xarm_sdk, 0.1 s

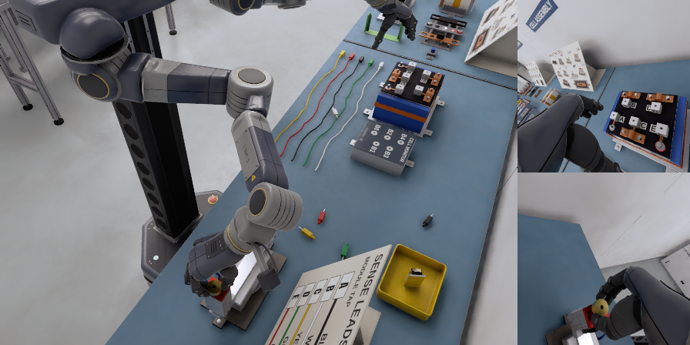R 486 -369 173, 0 -1 -100, -69 -72 0, 19, tips 16 29 124, 23 63 126, 6 63 125, -10 43 56, -22 42 50. L 442 510 232, 8 1 -100, -59 -81 -6, 96, tips 15 12 123, 21 -106 124, 4 -106 125, -13 -107 122, -28 -104 102. Base. Camera 754 -587 902, -38 52 -76, 81 59 -1
right.set_servo_cartesian([486.4, -369.4, 172.8, 179.7, -0.5, -43.8])
right.set_gripper_position(170)
right.move_thumb(16.4, 28.9, 124.3)
right.move_index(22.9, 63.2, 125.5)
right.move_middle(5.5, 63.0, 124.7)
right.move_ring(-10.2, 42.8, 55.8)
right.move_little(-22.0, 41.9, 50.5)
left.set_servo_cartesian([442.2, 510.4, 231.5, -176.7, -3.5, -36.4])
left.set_gripper_position(850)
left.move_thumb(15.0, 12.0, 123.1)
left.move_index(21.1, -105.6, 124.2)
left.move_middle(4.0, -106.2, 125.3)
left.move_ring(-12.6, -106.9, 121.5)
left.move_little(-28.2, -104.4, 102.2)
base.move(0.0, 0.0, 0.0)

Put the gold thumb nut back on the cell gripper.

right.set_servo_cartesian([485.7, -368.8, 172.4, 180.1, -0.1, -49.8])
right.set_gripper_position(40)
right.move_thumb(18.2, 50.9, 117.0)
right.move_index(21.0, 49.5, 120.8)
right.move_middle(5.5, 54.4, 121.4)
right.move_ring(-10.6, 42.3, 55.6)
right.move_little(-21.3, 41.1, 51.2)
left.set_servo_cartesian([441.5, 510.2, 231.2, -176.6, -3.4, -36.5])
base.move(0.1, 0.0, 0.0)
